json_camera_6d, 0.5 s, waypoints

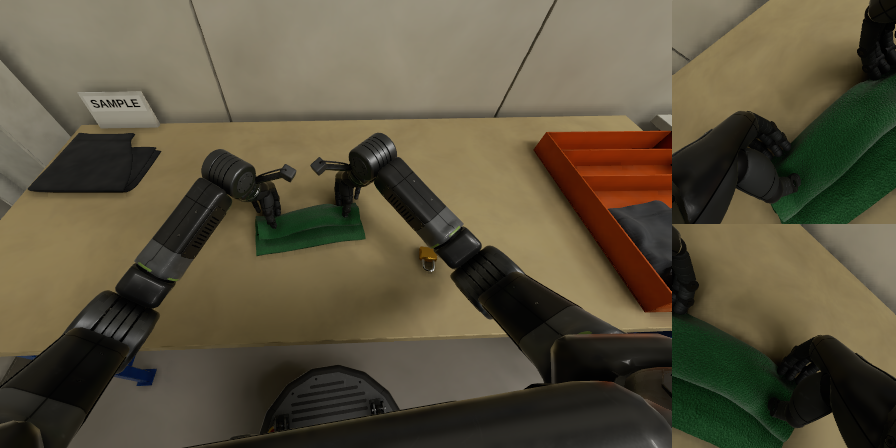R 18 -45 724, -7 77 64, -22 -64 74, 32, tips 15 23 124, 20 70 126, 4 71 125, -12 71 122, -28 73 109. L -158 -17 703, 13 74 65, 5 65 -75, 32, tips 15 -23 125, 21 -70 126, 4 -70 126, -13 -71 122, -28 -73 109. Base. Head -8 52. Camera 586, 0 -59 -81
{"right": {"position": [0.018, -0.045, 0.724], "rotation": [-0.973, 0.085, -0.215, -0.218, -0.638, 0.738], "gripper": 0.032, "thumb": [0.015, 0.023, 0.124], "index": [0.020, 0.070, 0.126], "middle": [0.004, 0.071, 0.125], "ring": [-0.012, 0.071, 0.122], "little": [-0.028, 0.073, 0.109]}, "left": {"position": [-0.158, -0.017, 0.703], "rotation": [0.990, -0.131, -0.050, 0.049, 0.655, -0.754], "gripper": 0.032, "thumb": [0.015, -0.023, 0.125], "index": [0.021, -0.070, 0.126], "middle": [0.004, -0.070, 0.126], "ring": [-0.013, -0.071, 0.122], "little": [-0.028, -0.073, 0.109]}, "base": [0.000, 0.000, 0.000], "head": [-0.140, 0.909]}

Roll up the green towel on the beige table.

{"right": {"position": [0.018, -0.039, 0.729], "rotation": [-0.973, 0.084, -0.215, -0.218, -0.640, 0.737], "gripper": 0.032, "thumb": [0.015, 0.023, 0.124], "index": [0.021, 0.070, 0.125], "middle": [0.004, 0.071, 0.125], "ring": [-0.012, 0.071, 0.122], "little": [-0.028, 0.072, 0.109]}, "left": {"position": [-0.157, -0.012, 0.707], "rotation": [0.990, -0.131, -0.049, 0.049, 0.655, -0.754], "gripper": 0.032, "thumb": [0.015, -0.023, 0.125], "index": [0.021, -0.070, 0.126], "middle": [0.004, -0.070, 0.126], "ring": [-0.013, -0.071, 0.122], "little": [-0.028, -0.072, 0.109]}, "base": [0.000, 0.000, 0.000], "head": [-0.140, 0.909]}
